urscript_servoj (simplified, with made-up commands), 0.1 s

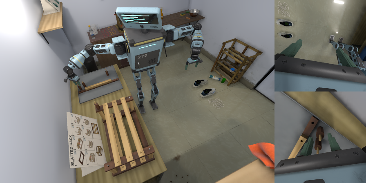R joints 115 128 -111 69 90 -75 -21, -19 -798 95, 0 0 -100, -61 -79 0, 46. L joints 116 101 -116 134 -103 80 -145, 261 435 135, 0 0 -100, 0 -100 0, 110. Torso joints 482. Base. Camera 1133 -357 1084, -63 12 -77, 30 95 -9
right: servoj([2.0086, 2.2411, -1.9412, 1.2008, 1.5644, -1.3119, -0.3587])
right: rq_move(149)
left: servoj([2.0249, 1.7675, -2.0297, 2.3468, -1.7922, 1.3928, -2.5360])
left: rq_move(0)
set_torso([0.482])
set_base([0.000, 0.000, 0.0000])

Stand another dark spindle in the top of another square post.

right: servoj([2.0639, 2.2276, -2.0298, 1.1611, 1.5612, -1.2593, -0.3721])
set_base([0.000, 0.000, -0.0001])
